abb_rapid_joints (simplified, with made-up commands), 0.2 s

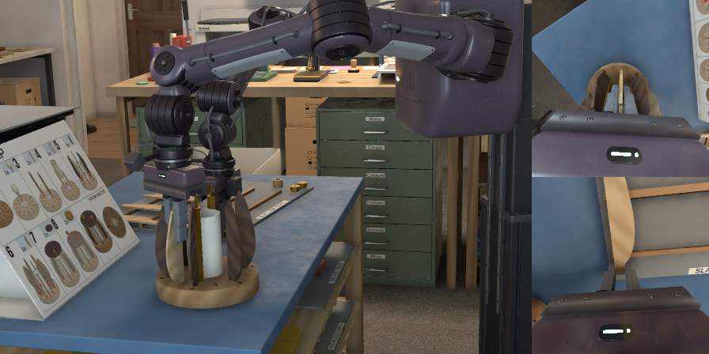R joints 93 23 -115 86 -66 4 6, 511 -111 22, 0 0 -100, -56 -83 0, 17. L joints 105 24 -123 62 -72 25 -15, 617 232 124, 0 0 -100, 61 -80 0, 8. Torso joints 772. Base. Camera 668 1697 574, -14 -96 -24, -99 15 -4
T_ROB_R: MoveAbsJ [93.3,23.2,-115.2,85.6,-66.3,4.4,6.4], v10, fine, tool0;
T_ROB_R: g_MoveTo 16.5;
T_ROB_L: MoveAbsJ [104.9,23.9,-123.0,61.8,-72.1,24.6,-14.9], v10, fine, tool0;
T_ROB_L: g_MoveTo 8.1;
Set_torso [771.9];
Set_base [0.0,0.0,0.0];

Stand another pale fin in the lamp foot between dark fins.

T_ROB_R: MoveAbsJ [93.6,23.4,-115.0,85.9,-66.6,4.5,6.6], v20, fine, tool0;
T_ROB_R: g_MoveTo 0.0;
T_ROB_L: MoveAbsJ [104.8,23.5,-123.3,60.7,-72.2,25.1,-15.6], v30, fine, tool0;
T_ROB_L: g_MoveTo 9.0;
Set_base [0.0,0.1,0.0];
